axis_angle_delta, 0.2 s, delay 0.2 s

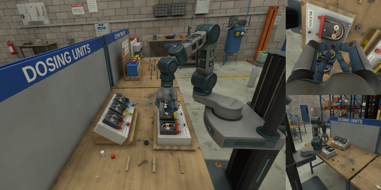R 413 73 159, 0 0 -100, 88 -47 0, 23, tips 0 -21 157, 20 0 157, 0 21 157, -20 0 158. Base. Camera 455 732 612, 11 -88 -46, -99 -10 -5

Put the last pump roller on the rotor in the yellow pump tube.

position: 0.0 0.0 0.0; gripper: 2.2; thumb: 0.0 0.1 0.0; index: 0.0 0.0 0.0; middle: 0.0 0.0 0.0; ring: 0.0 0.0 -0.1
base: -0.1 0.0 1.9
